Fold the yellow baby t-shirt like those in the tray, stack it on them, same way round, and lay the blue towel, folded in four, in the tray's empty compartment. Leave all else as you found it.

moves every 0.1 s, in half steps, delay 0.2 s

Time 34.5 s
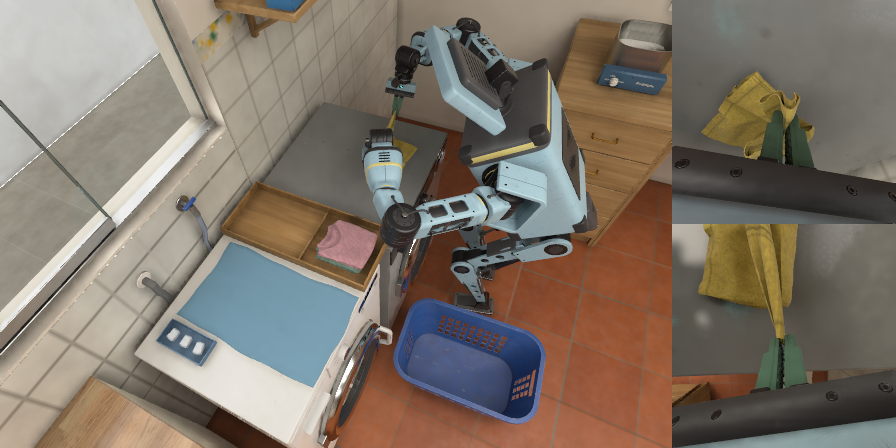C554 R537771575477592469405486529004e612731637 L515771506496594535401492511005e525725410

R470520520 L466518514496500502500
R467518520504500501500e482496494 L466518514494500501500
R467518520e482498491 L466520514494500501500
R467516520504502498500 L467520513494500501500e492502527
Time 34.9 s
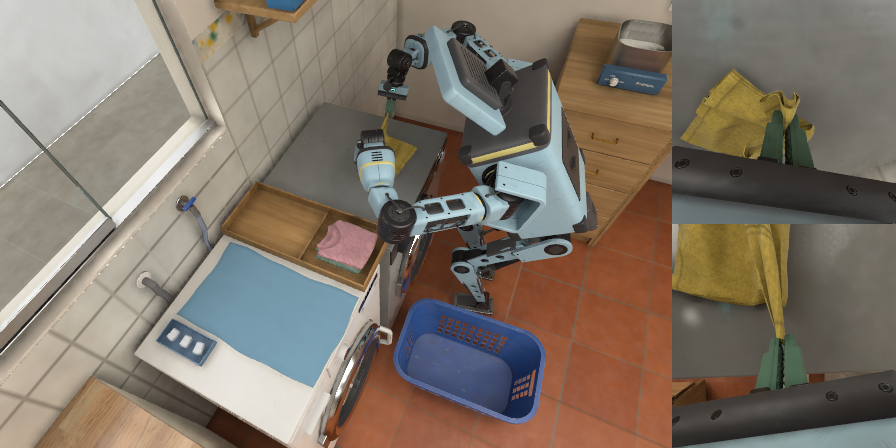C554 R530775579478593471405486528004e608733635 L508775509496594533401492511005e523728415

R468518519504502498500 L467518513495500504500e492496527
R468518519 L466518514495498504500
R470520520506500499500 L467520513494498501500
R469518521 L467520513
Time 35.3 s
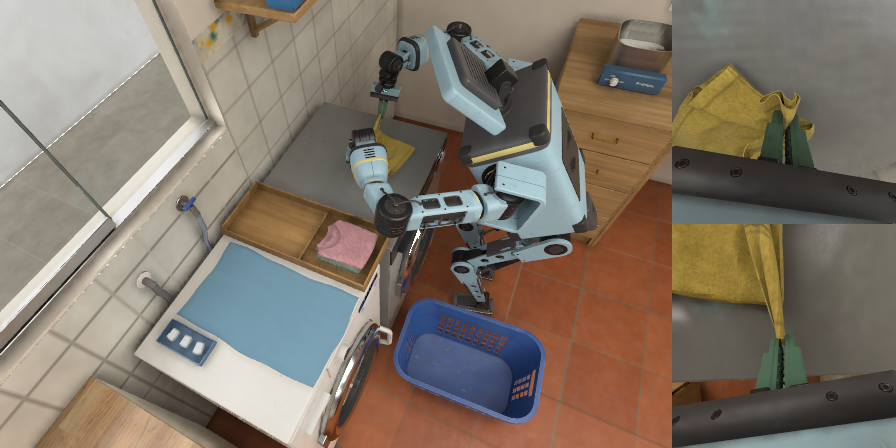C554 R523779582478594473405486528004e603732633 L501779513495595530401491512005e521729421

R467518520 L467520513494500501500
R467518520504502501500 L465520513
R467518520506502499500 L465520513494500501500
R470518520 L469518511
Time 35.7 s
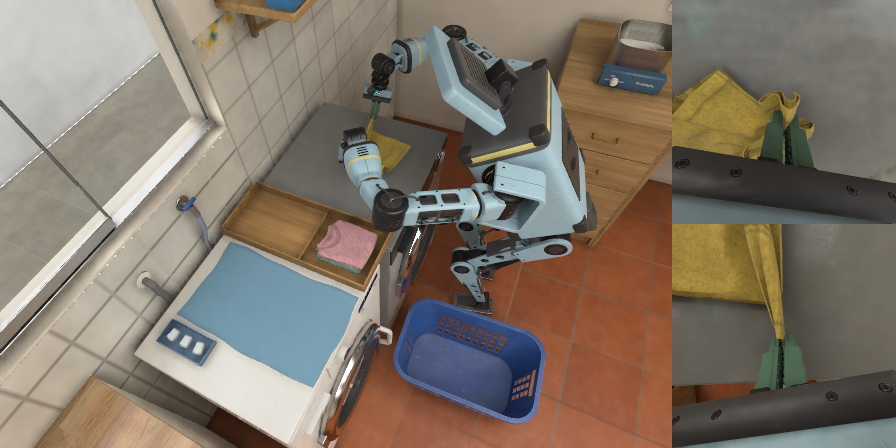C554 R516782586479594474405486528004e599734631 L494782516495596528401492511005e520731427

R482514514503500500500 L481512505496500502500
R495506506
hold
hold
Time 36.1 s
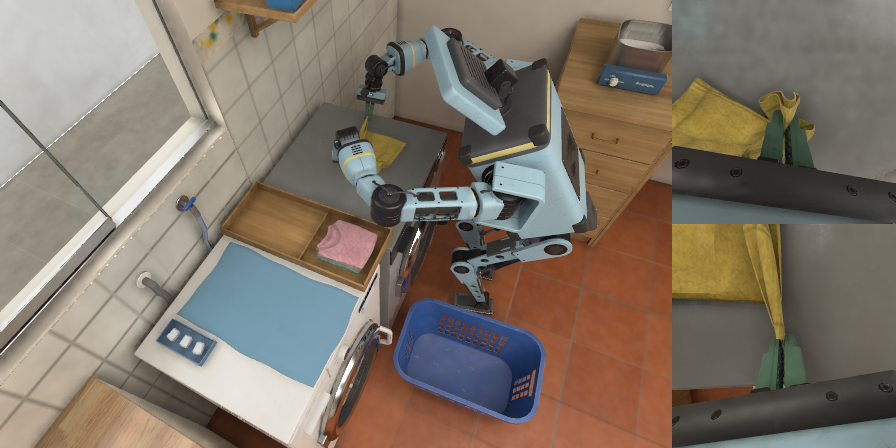C554 R511785589479595476405486528004e595735629 L489785519495596526401492512005e519733433

L499510504
L500516510497498500520
L502512507
L502506501499500502540
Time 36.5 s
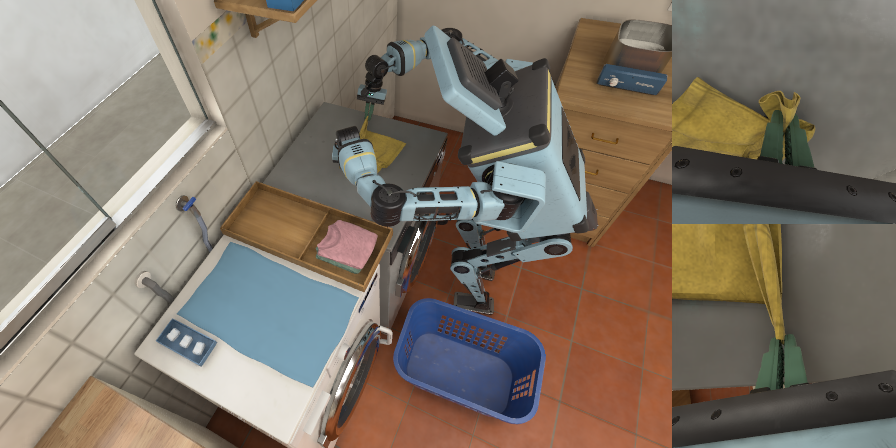C554 R511785589479595476405486528004e595735629 L489786520495597526401491511007e519733434

L500500500500500500529
L501494498500500500529
L505476496496500499500
Re500498500 L507458490491500498516e504466508
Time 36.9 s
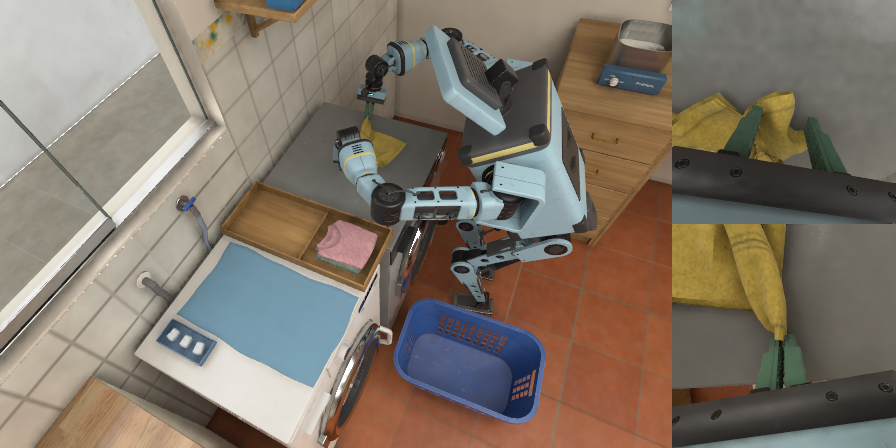C554 R511785589479595477405486528004e595735629 L489787520494597525401491511056e519733434

L509450489490500497500
L509450489488500496504
L508454486488498496500
L506458482488496499500
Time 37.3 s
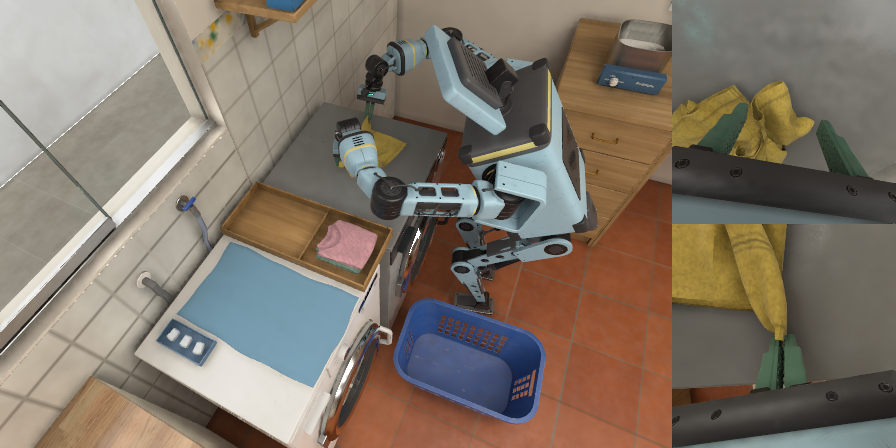C554 R511785589479595477405486528004e595735629 L491778518496598519401493511082e520728435

L506462479488494499500
L506460479488494496505
L506460479488494496500
L505460481490494497500e508468506
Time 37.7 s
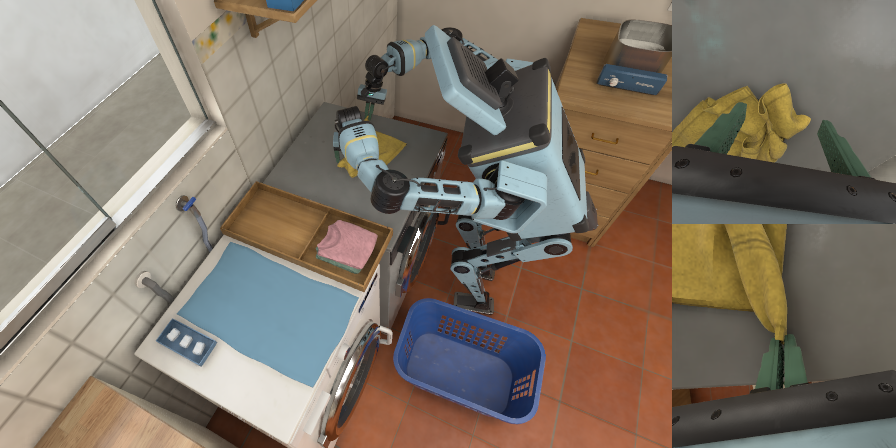C554 R511785589479595477405486528004e595735629 L493767513498600509400497508087e521721437

L507462480490494497500
L506464482490496497500
L503476490492498497500
L501492496497498498503
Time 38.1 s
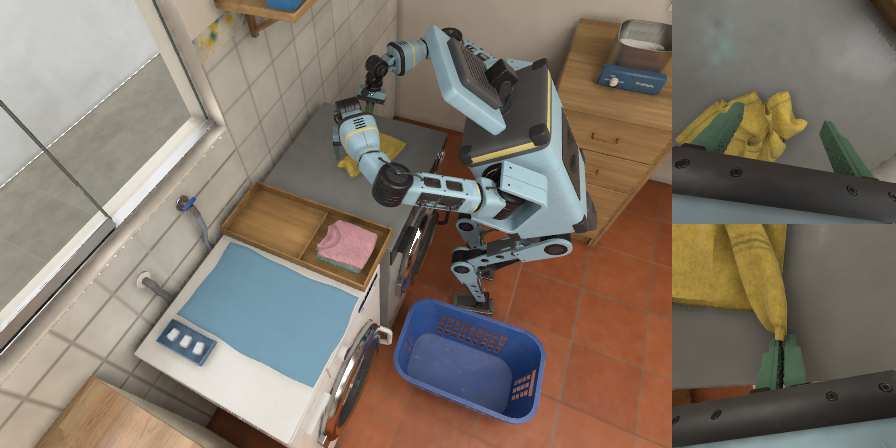C554 R511785589479595477405486528004e595735629 L494759509499600501400499504087e522715438

hold
hold
hold
hold
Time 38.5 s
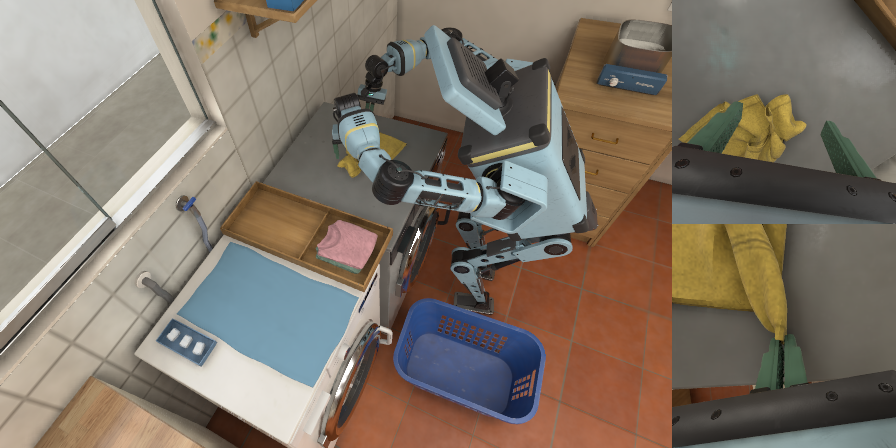C554 R511785589479595477405486528004e595735629 L494758509501600500400501503090e523714439

R500500500500500500536
hold
hold
hold
hold
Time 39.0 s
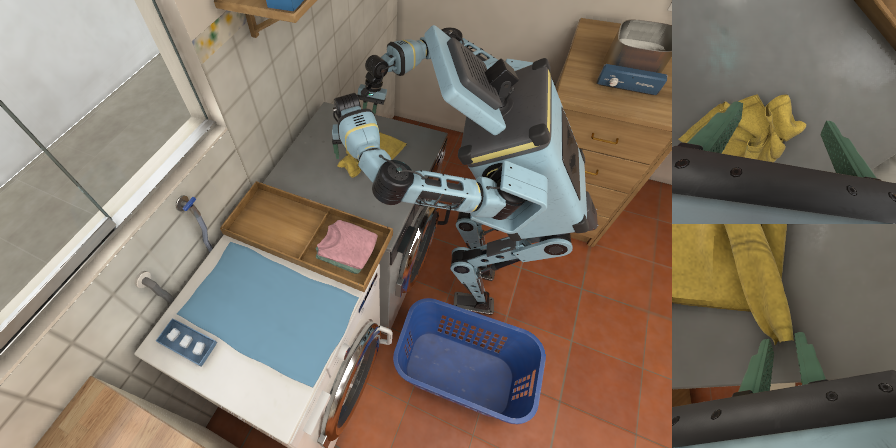C554 R511785589479595477405486528034e595735629 L494758509500600500400500503090e523714439

hold
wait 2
R506484502501504498503 L503504502502510501493
R513468503502506497507 L509506504503520500486
R518460503502508494500 L511508506503524500500
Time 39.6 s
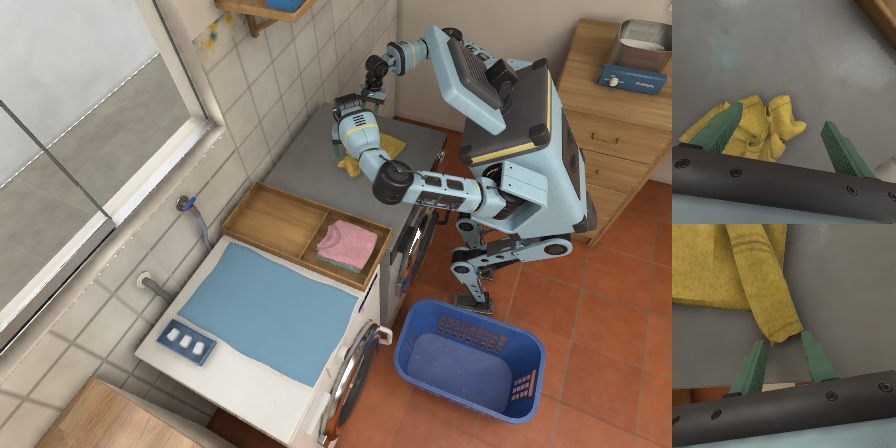C554 R511785589479595477405486528041e595735629 L494758509500600500400500504090e523714439

R518462503502508494503 L511508506503524500493
R518464503502506494500 L509508504503522500500
R518466499502508494500 L510508507503522500496
R527478475502510494500 L513512510504526498500
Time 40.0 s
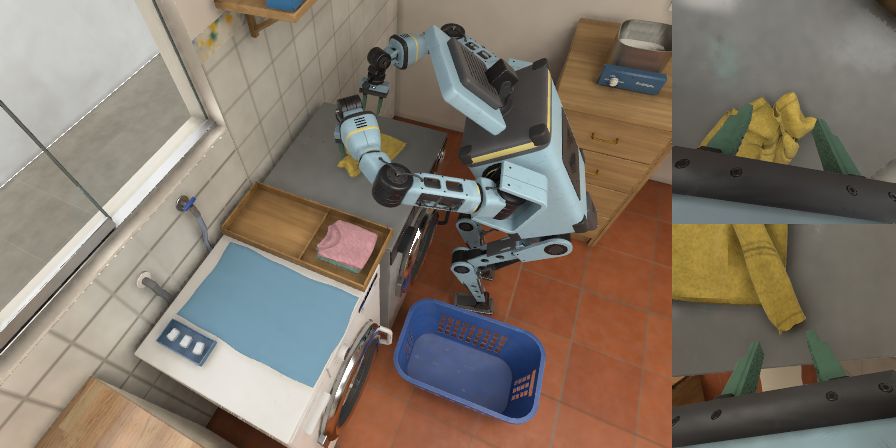C554 R515776590482596480406489534050e596731629 L497760510501600502403500524069e522717437

R536494450502512494500 L517518511504528498496
R540500438502514494500 L519520512504528498500e497510500
R540502435502516494500 L520520513504528498496e498508503
R541502436502516494500 L520518513505528496500e496510505
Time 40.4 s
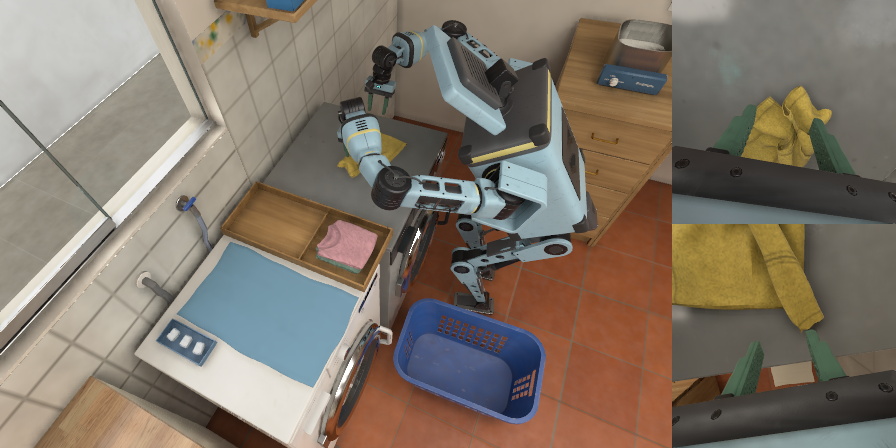C554 R522773581484597483410493542050e597728629 L500763512503600505410501543061e521719437

R540500438502514494500 L519520512504528495496
R540500438500514493500e485480486 L519520512502528497500
R541502436500514493500 L520520513504528498495
R541500436502514494500 L520518513505528496500
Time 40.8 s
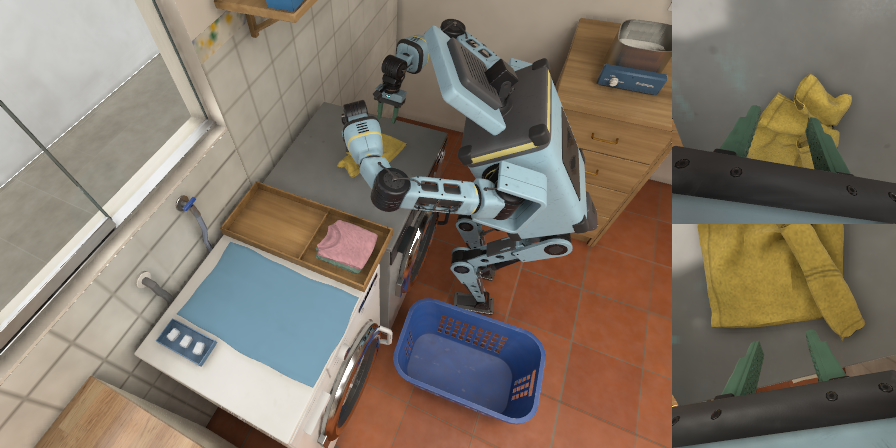C554 R530773569486598486414495551050e595726628 L504767514506600506419501559053e521721438

R541500436502516494500 L519520512505528496496
R540500438502516494500 L519520512504528498500
R537504442502514494500 L517522511504524498500
R524520463 L510530507501516498500
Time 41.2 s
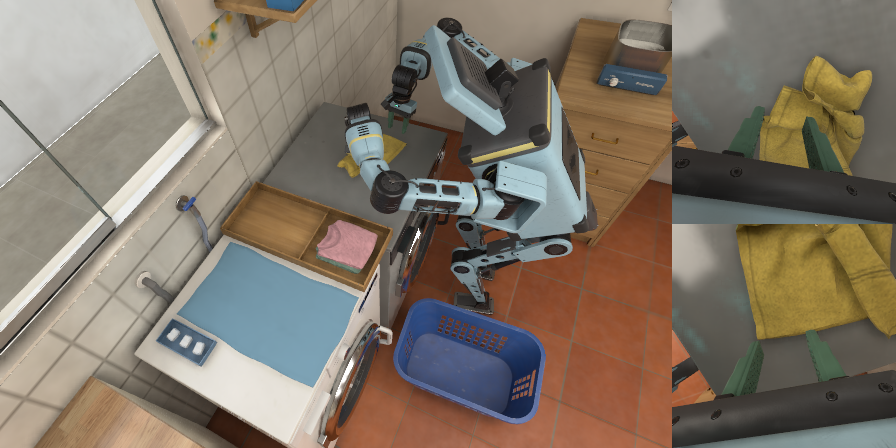C554 R540773553489599489422498562050e589722622 L508772518510599508436500577044e520726439

R510538487 L503542502
R502548501498500499500e498520503 L502548501500500500500e498518496
R499546502e498518503 L500544500
R500528500 L498528499
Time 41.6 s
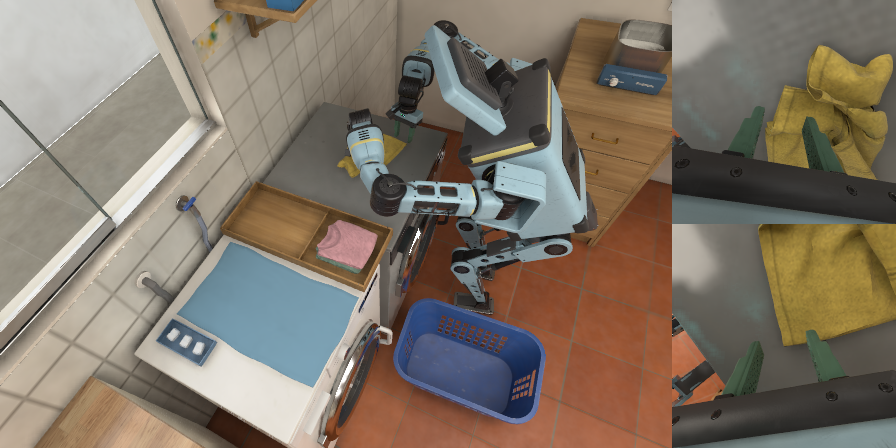C554 R543780548491599490424500565050e586724620 L510780519511599508442500581044e519730440

hold
hold
hold
R501508498 L500506500
R501516498 L499514502
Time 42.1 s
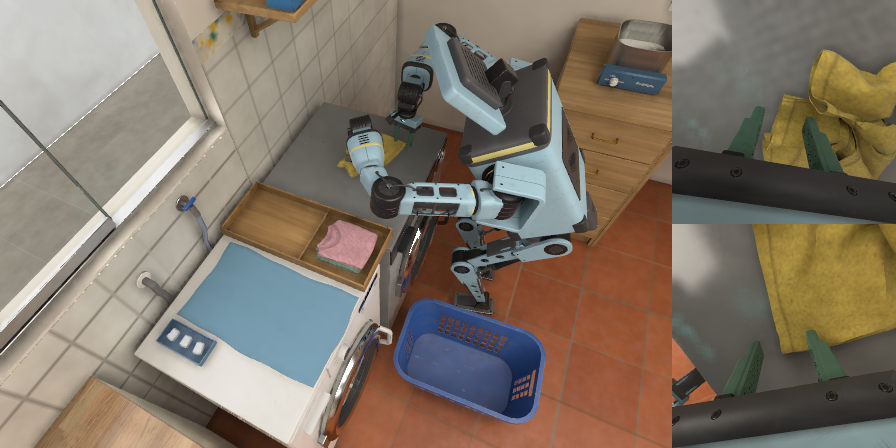C554 R543784548491599489424500565050e586725621 L510784518511599508442500581044e519732439

R502518501 L498518503
R502518501 L498518503
R502514501 L499514502
R500510500 L500510500
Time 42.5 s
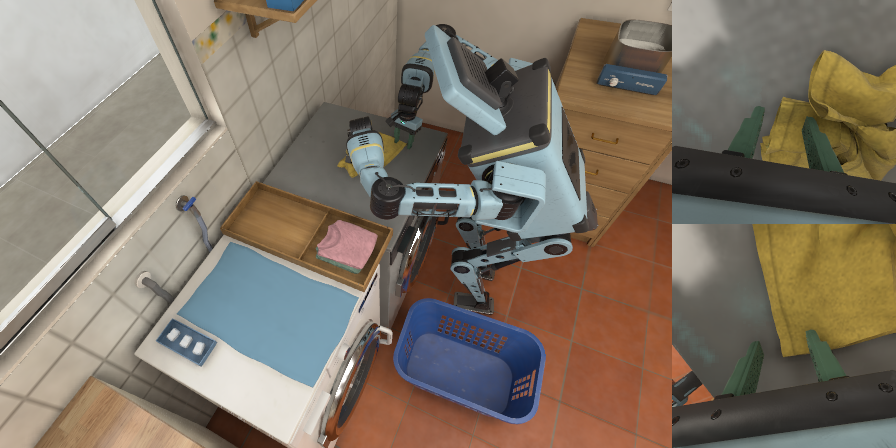C554 R543787548491599489424500565050e585727621 L509787519511599508441500581044e519733440

R500508500 L500506500
R500508500 L500506500
L500504500
hold
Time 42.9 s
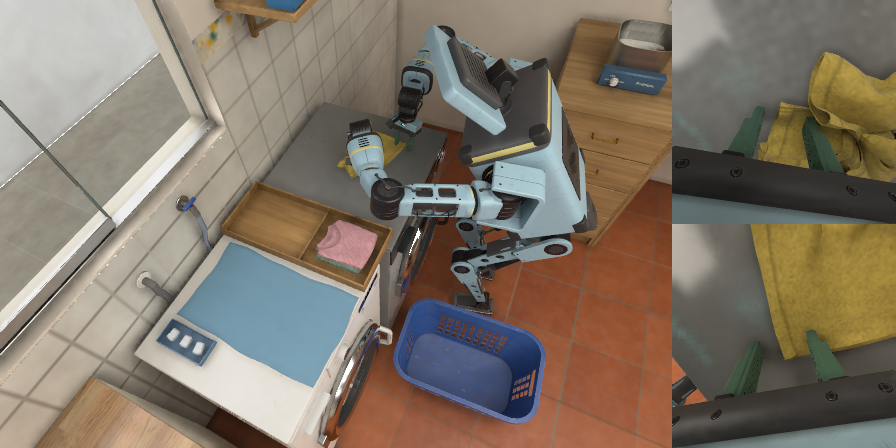C554 R543789548491599490424500565050e585728621 L509789519511599508441500581044e519734440

L500502500
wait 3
R500504500498500499490 L500502500500500500491
hold
hold
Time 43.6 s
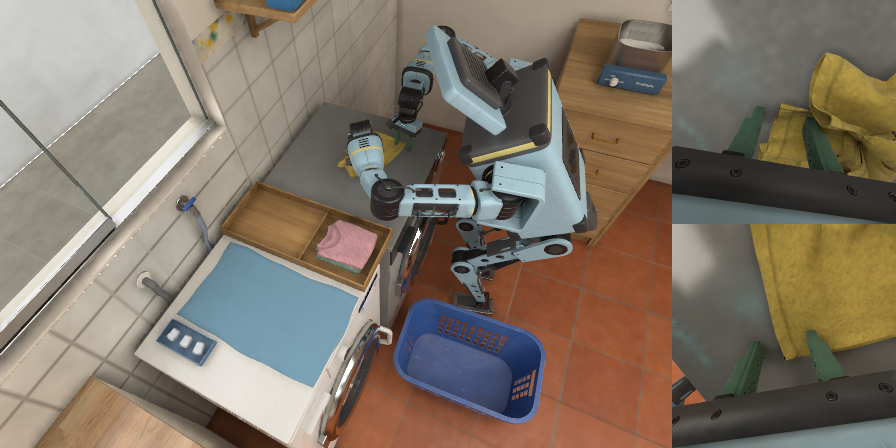C554 R543789548490599490424499565045e585728621 L509789519511599508441500581038e519735440

hold
R501504498500500497490 L500502500501500498491
hold
L500502500500500500500
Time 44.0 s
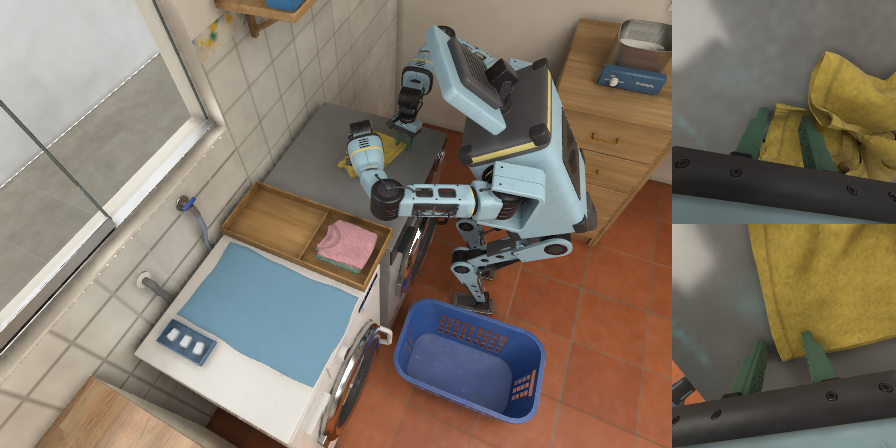C554 R543789548491599490424500565030e585728621 L509789519511599508441500581027e519735439

hold
hold
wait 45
R500504500500500500490 L500502500500500500490
hold
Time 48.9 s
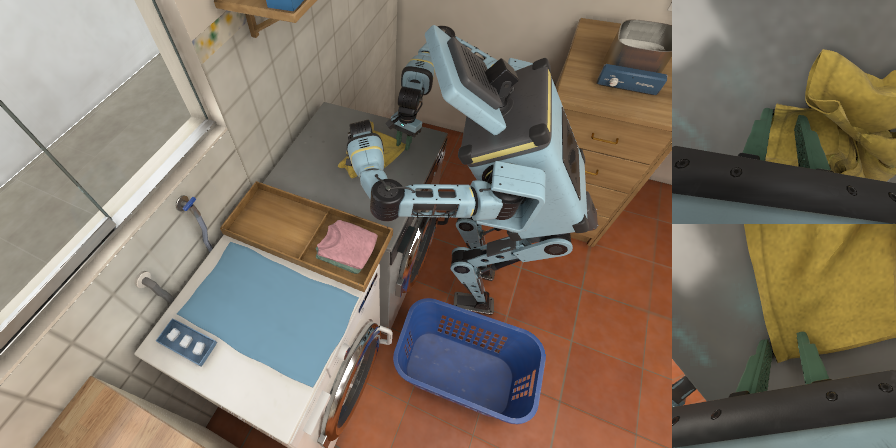C554 R543789548491599490424500565030e585728621 L509789519511599509441499581027e519735439

R503504500498500499500
hold
hold
hold
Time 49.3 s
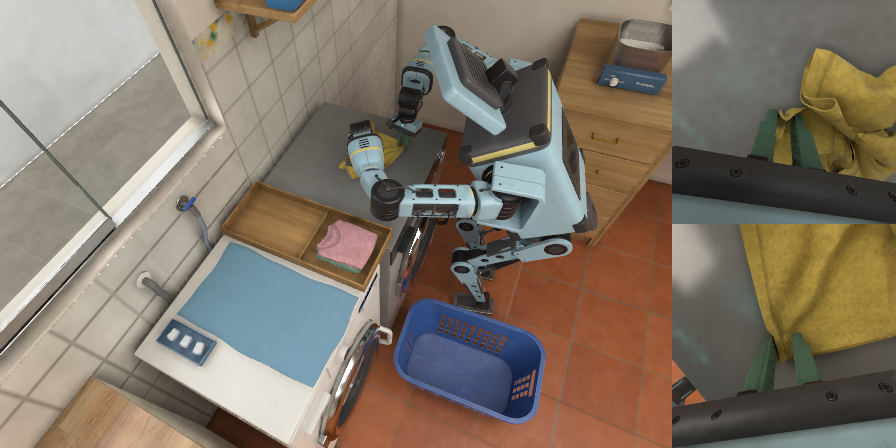C554 R543789548491599489424500565021e585728621 L509789519511599509441499581017e519735439

hold
R500504500
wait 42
R500504500500500500490 L500502500498500499491
hold
hold
R501504498498500499497 L498502499500500500503
hold
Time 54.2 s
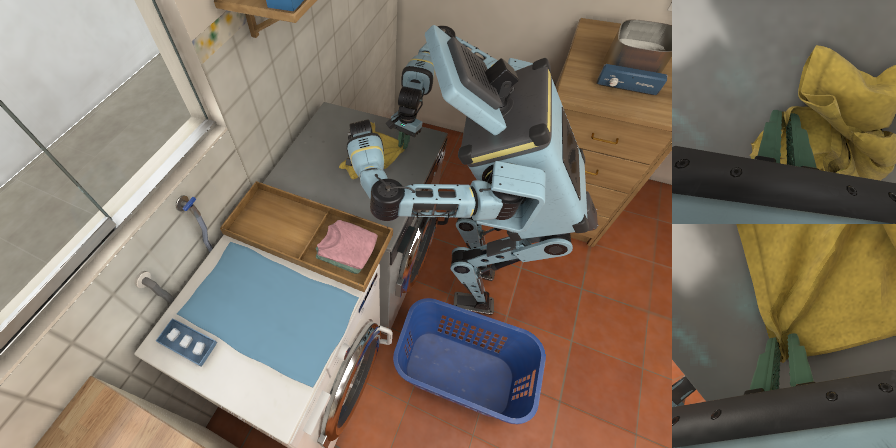C554 R543789548490599490424499565011e585728621 L510789519511599508441500581007e519735440

R501504498501500498504
R500504500501500498495 L500502500500500500495
L500502500500500500495
hold
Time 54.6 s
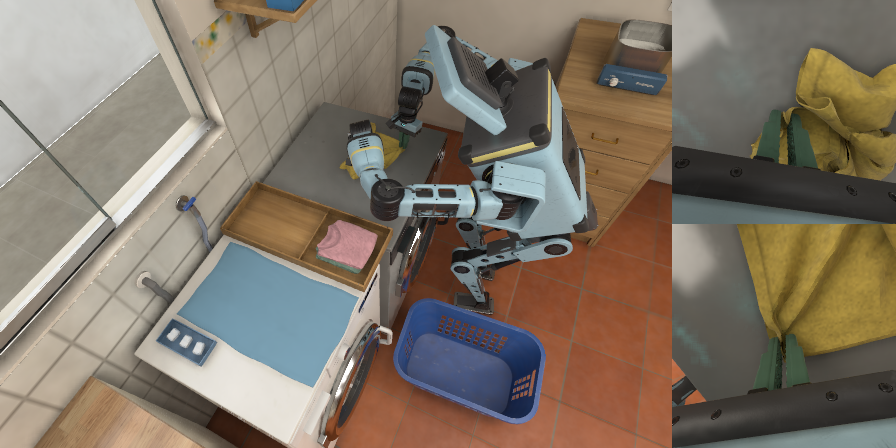C554 R543789548491599490424500565010e585728621 L509789519511599508442500581010e519735440

hold
hold
hold
L499502502500500500490
hold
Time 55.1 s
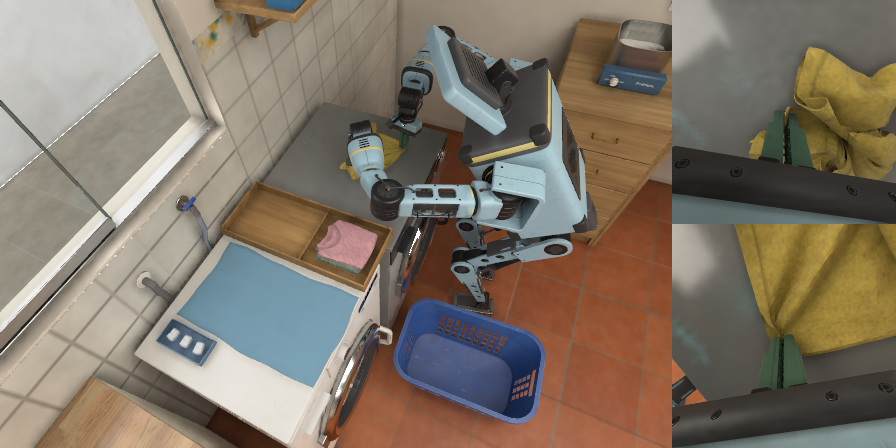C554 R543789548491599490424500565003e585728621 L510789519511599508442500581004e519735439

hold
hold
R496490502499496502500 L500488493501494498500
R490476503498494503500 L502474484502488497500
R488468503496492505500 L503466480505486496500
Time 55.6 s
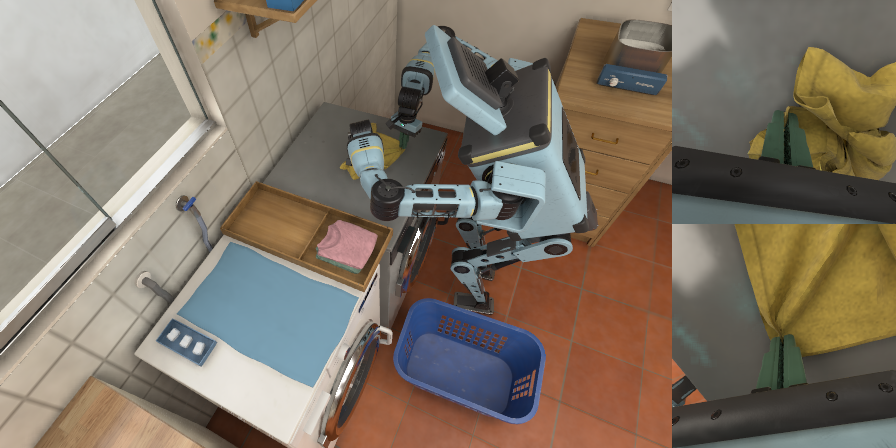C554 R543789548491599490424500565003e585728621 L509789519511599508442500581003e519735440

R489466501496492505500 L503466480504486498500
R489466501498492503500 L502466481504486498500
R488468503499492504500e506478499 L503466480502486497500
R487466500498492506500e506482499 L503468480504486495500e506480472
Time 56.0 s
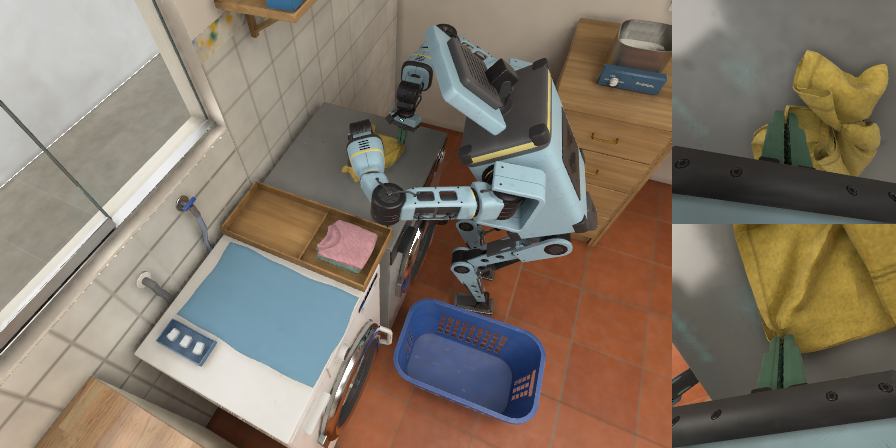C554 R541782549488598487420499560003e587726622 L510782515512599513433498574003e519732432

R487466500496492505500e506490502 L502466481505486496500
R482462504498492506500 L497460488506486499500
R475458506498492509500 L489456494508486503500
R474454505498492509500 L488456496509486504500
